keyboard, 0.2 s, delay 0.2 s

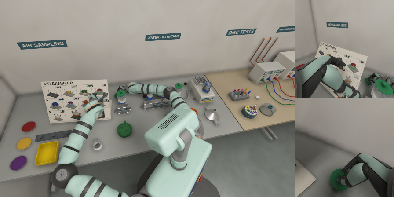R -190 972 889, -52 84 -16, -29 0 96, 4, tips 13 27 105, 13 49 105, 6 37 62. L -235 715 619, 36 67 65, 87 0 -49, 74, tips 13 4 105, 17 -82 105, 4 -82 105. Base. Camera 996, 5 75 66, 100 -6 0

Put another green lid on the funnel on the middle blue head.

R> r7 x4 middle 0 0 -1
